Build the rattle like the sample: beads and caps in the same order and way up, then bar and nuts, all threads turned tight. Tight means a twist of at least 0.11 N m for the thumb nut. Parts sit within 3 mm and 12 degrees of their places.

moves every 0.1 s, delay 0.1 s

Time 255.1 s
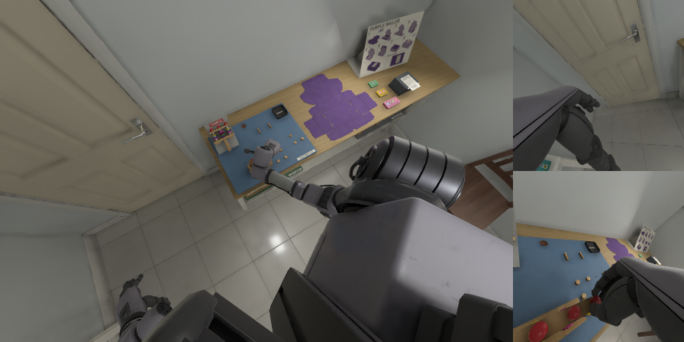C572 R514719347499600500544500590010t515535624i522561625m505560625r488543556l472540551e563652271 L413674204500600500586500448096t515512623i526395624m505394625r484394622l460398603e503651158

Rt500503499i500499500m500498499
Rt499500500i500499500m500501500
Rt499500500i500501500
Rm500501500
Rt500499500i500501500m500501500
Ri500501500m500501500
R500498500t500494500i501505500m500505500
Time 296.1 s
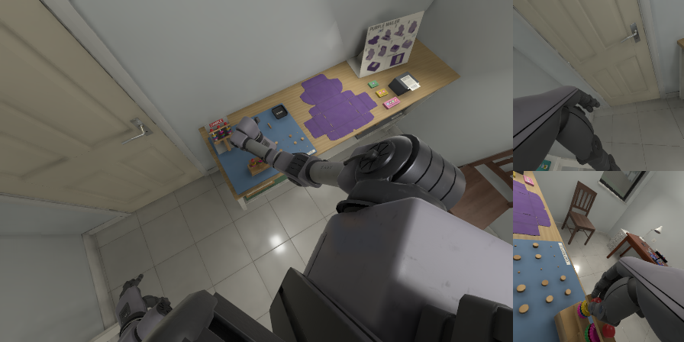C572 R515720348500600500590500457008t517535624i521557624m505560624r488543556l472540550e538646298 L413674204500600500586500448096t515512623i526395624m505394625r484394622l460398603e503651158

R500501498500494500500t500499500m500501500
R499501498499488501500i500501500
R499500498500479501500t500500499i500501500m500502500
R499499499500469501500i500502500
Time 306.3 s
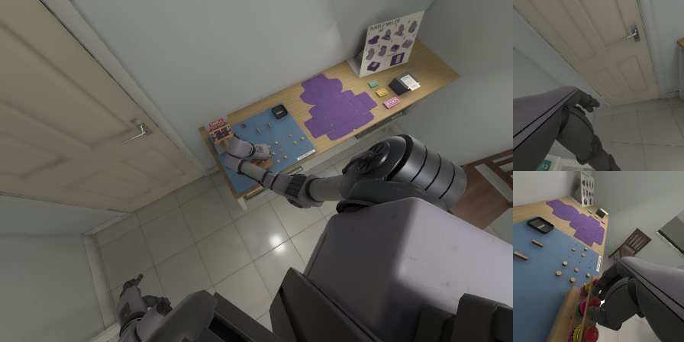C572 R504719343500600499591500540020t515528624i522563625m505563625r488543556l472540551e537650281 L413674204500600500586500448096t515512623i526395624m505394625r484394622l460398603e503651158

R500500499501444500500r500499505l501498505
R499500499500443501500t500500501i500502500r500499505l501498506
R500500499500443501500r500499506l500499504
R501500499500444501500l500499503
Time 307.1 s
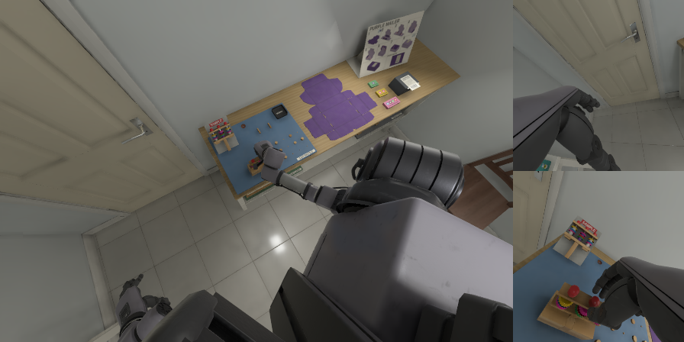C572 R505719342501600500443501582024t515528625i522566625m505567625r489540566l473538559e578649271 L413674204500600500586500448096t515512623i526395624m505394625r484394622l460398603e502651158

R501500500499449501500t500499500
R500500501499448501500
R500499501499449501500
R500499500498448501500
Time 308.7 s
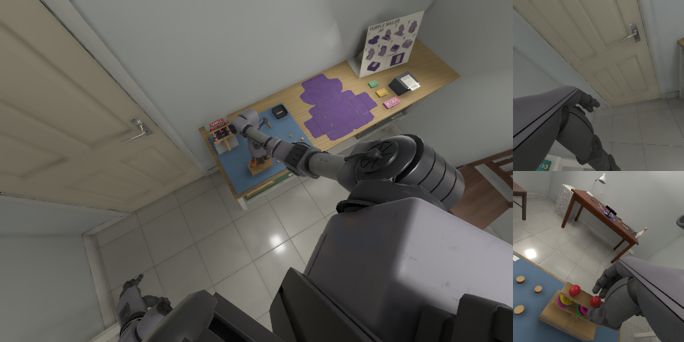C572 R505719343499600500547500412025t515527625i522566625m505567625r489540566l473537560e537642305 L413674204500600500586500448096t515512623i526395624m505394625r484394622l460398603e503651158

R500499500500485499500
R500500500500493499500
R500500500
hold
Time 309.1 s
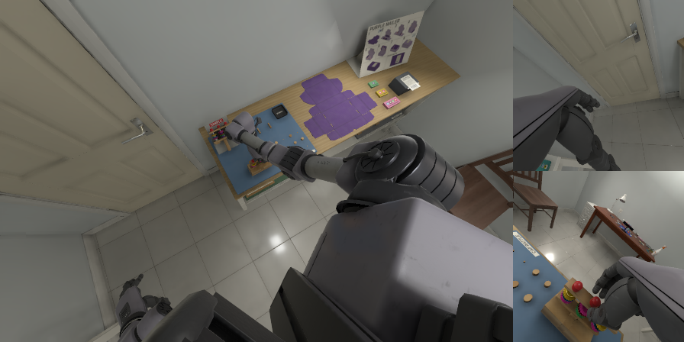C572 R505719343500600499563500423025t515527625i522566625m505567625r489540566l473537560e532642302 L413674204500600500586500448096t515512623i526395624m505394625r484394622l460398603e503651158

hold
R500500500500501500500t500505500i500498500m500497500
Rt500506500i500496500m500495500
R500500500t500506500
R500500500500502500500t500505500i500496500m500495500
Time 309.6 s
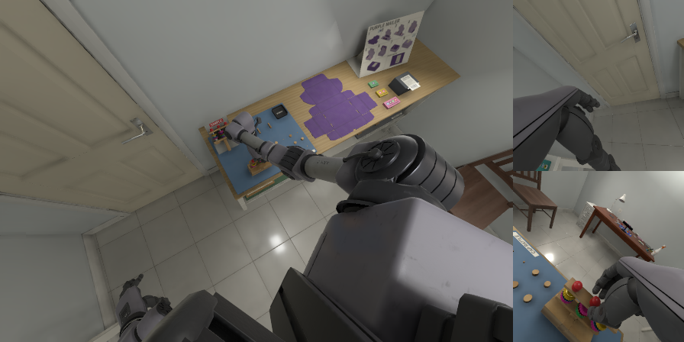C572 R505719343500600500563500422019t515530625i522565625m505564625r489540566l473537560e532642303 L413674204500600500586500448096t515512623i526395624m505394625r484394622l460398603e503651158

R500500500500508500500t500503500i500496500
R501500500500516500500t501506498i500498500m500498499
R501500499500527500500t502516494i500494498m500494497r500500498l500500498
R501501500500536500500t503521492i499492497m500491496r500500497
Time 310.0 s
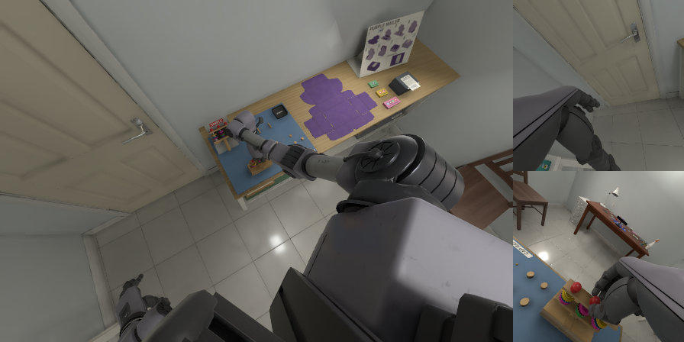C572 R505719343500600500549500413012t515534625i522561625m505561625r489540566l473537560e536642305 L413674204500600500586500448096t515512623i526395624m505394625r484394622l460398603e503651158

R501500500500546500500t502517493i500493497m500493496l500500497
R501500499500553500500t502516494i499492497m500491496r500500497
R501500499500555501500r500500497l500500498
R500500499500556501500t503519493i499491497m500491496l500500498
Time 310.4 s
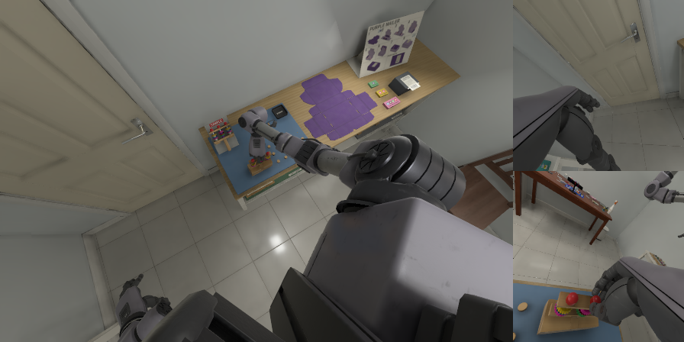C572 R505719342501600501491501400010t515536624i522561625m505560624r489540562l473537557e549642309 L413674204500600500586500448096t515512623i526395624m505394625r484394622l460398603e503651158

R500500499500556501500t503520492m500490496r500500497l500500498
R500500499500556501500l500500498
R499500499500555501500t503520493r500501497l500501498
R499500499500556502500
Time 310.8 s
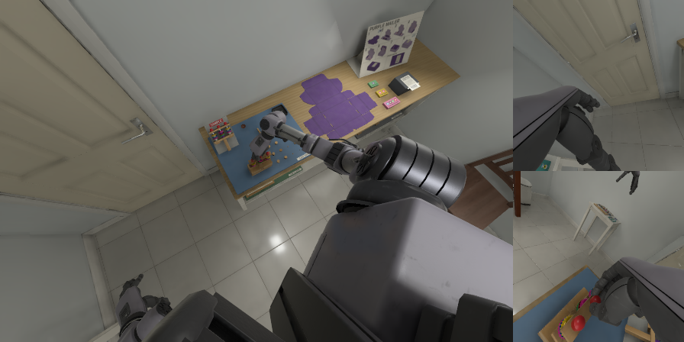C572 R505719342502600500421502439009t515536624i522560625m505560624r488541559l473537554e574641306 L413674204500600500586500448096t515512623i526395624m505394625r484394622l460398603e502651158

R499500499501554502500
R499500499501555501500t503518494m500492497r500501499l500501498
R498500499501553501500
R498500500501552500500t502515495i499493498m500493497r500501499
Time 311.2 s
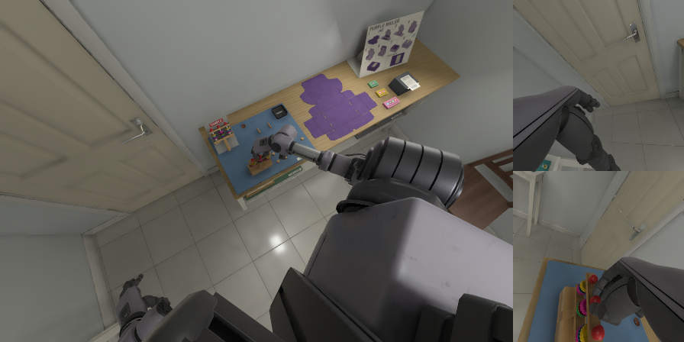C572 R505719342501600499401501515009t515536624i522560625m505560625r488542557l473539553e586643291 L413674204500600500586500448096t515512623i526395624m505394625r484394622l460398603e503651158

R499500500502551500500l500501499
R499500500502552499500t502514495i500494498
R498500500501553499500t502513496m500494498
R498500501501555499500
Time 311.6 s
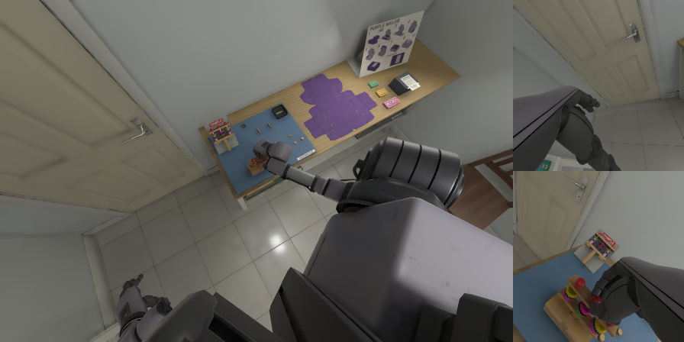C572 R505719342500600498439501579010t515535624i522561625m505560625r488543556l472540551e580649273 L413674204500600500586500448096t515512623i526395624m505394625r484394622l460398603e503651158

R499500501502556499500t502513496
R499500501502557499500i500495499
R499500501501557499500t502512496
R500500501500557499500
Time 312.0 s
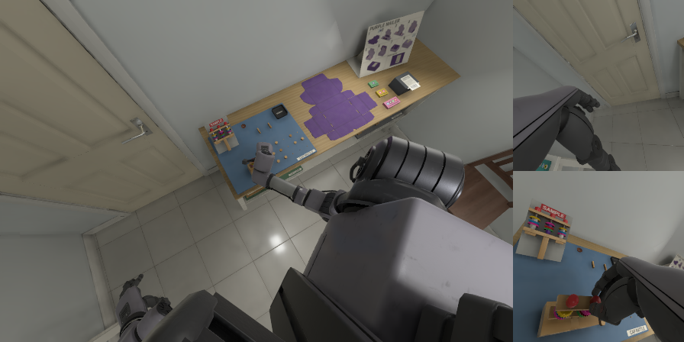C572 R505719342499600499515501599010t515535624i522560625m505560625r488543556l472540551e562652266 L413674204500600500586500448096t515512623i526395624m505394625r484394622l460398603e503651158

R500500501500556499500m500495498
R500500501500556498500t502511497
R500500501500556498500i500496499
R501500500499557499500t502510497
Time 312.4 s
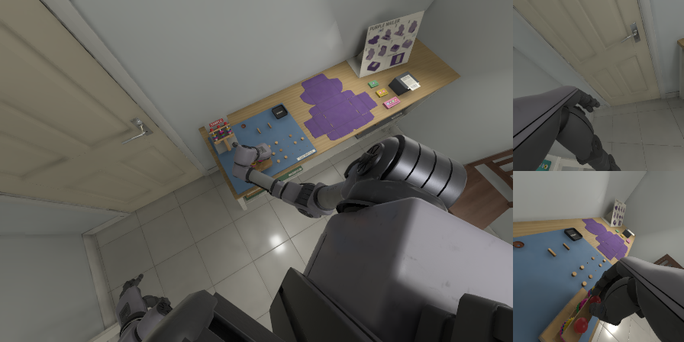C572 R505720343499600500583501556010t515535624i522560625m505560625r488543556l472540551e543652275 L413674204500600500586500448096t515512623i526395624m505394625r484394622l460398603e503651158

R501500500499550499500m500496498
R501500500499543499500
R501500500499535499500
R501500500499525499500
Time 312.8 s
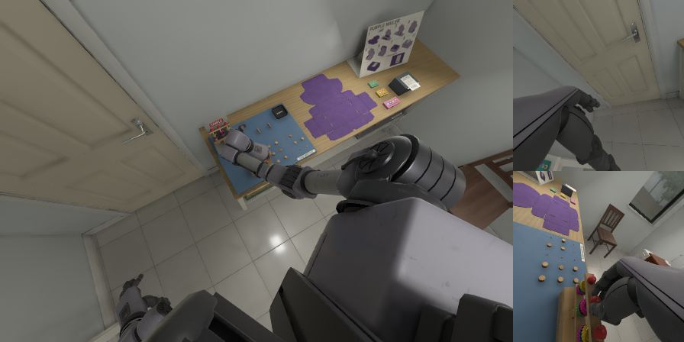C572 R505719343499600501599501484011t515535624i522561625m505560625r488543556l472540551e532647289 L413674204500600500586500448096t515512623i526395624m505394625r484394622l460398603e503651158

R501499499499514499500
hold
R500500500
hold
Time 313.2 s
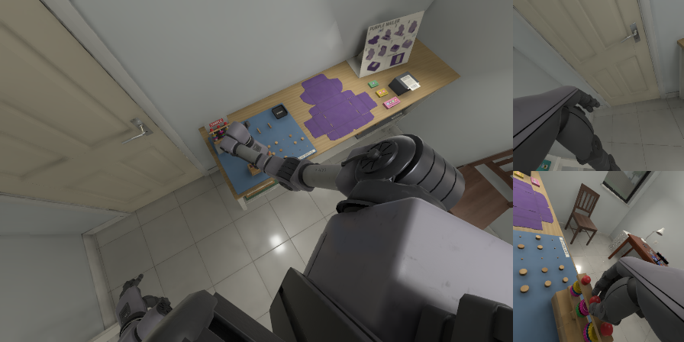C572 R505719343500600500592500461011t515535624i522561625m505560625r488543556l472540551e530645294 L413674204500600500586500448096t515512623i526395624m505394625r484394622l460398603e503651158

hold
hold
Rt501505499i500498499m500498499
R501500500500499500500t500499500i500501500m500501500
R501500500500494500500
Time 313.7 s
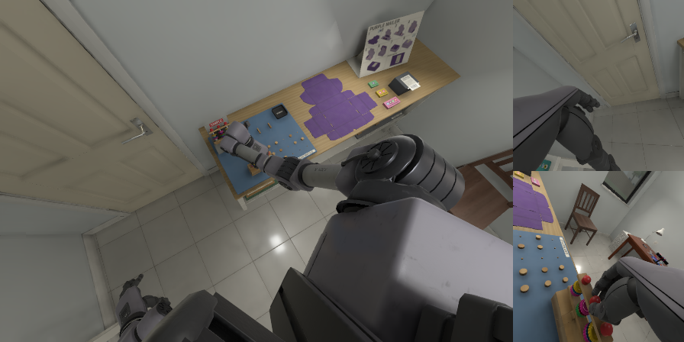C572 R505719343500600500592500461011t515535624i522561625m505561625r488543556l472540551e530645294 L413674204500600500586500448096t515512623i526395624m505394625r484394622l460398603e503651158

R500500500500488500500t500499500i500501500m500501500
R499500500500477500500i500501500m500501500
R499500500500466501500t500499500i500502500m500502500
R500501499500456500500t500494500i500504500m500505500r500500501l500500501
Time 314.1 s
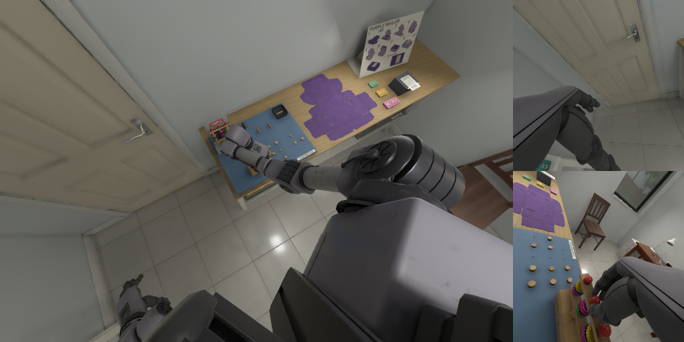C572 R505719343500600500598500480014t515533625i522563625m505562625r488543556l472540551e531646291 L413674204500600500586500448096t515512623i526395624m505394625r484394622l460398603e503651158

R500500499501448500500r500499505l500499504
R499500499501444500500m500503500r500497506l501497505
R500500499500444500500r500498507l501498506
R500500499500444501500r500499505l500499505
